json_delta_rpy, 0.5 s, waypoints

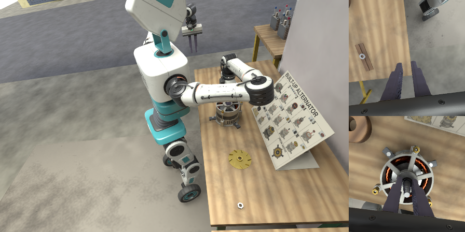R 332 -172 139, 1 0 -100, -29 -96 0, 22. L 359 299 246, 0 0 -100, -93 36 0, 20. Base. Camera -141 -849 887, 15 69 -71, 91 -37 -16

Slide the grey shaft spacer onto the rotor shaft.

{"right": {"position": {"x": 0.1, "y": -0.1, "z": 11.1}, "rotation": {"roll": 0.2, "pitch": 0.3, "yaw": 0.1}, "grip": 0.29}, "left": {"position": {"x": 0.3, "y": 0.1, "z": -0.2}, "rotation": {"roll": 0.1, "pitch": 0.1, "yaw": -0.2}}, "base": {"forward": 0.1, "left": -0.1, "turn_left": 0.0}}
